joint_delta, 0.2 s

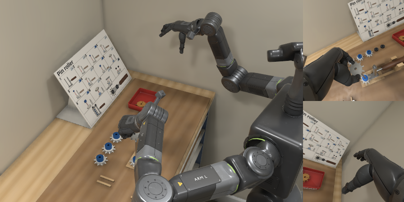R joints 68 13 -17 100 14 -102 19, 598 -183 331, 38 -1 -92, 92 0 38, 96, tips 15 -12 123, 21 106 124, 4 106 125, -13 107 122, -28 104 102. L joints 115 67 -105 125 67 -67 85, 458 239 188, 8 -26 -96, -96 -27 0, 22, tips 15 -21 124, 14 -71 125, 6 -45 63, -10 -43 56, -22 -42 51. Torso joints 314. Base. Camera -148 914 1100, 47 -61 -64, -78 -62 1

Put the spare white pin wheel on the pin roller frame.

R500500500501500500500500t500500500i500500500r500500500 L481494495509475508523485t501485497i502514497m500500500r500500500l500500500 B500500500
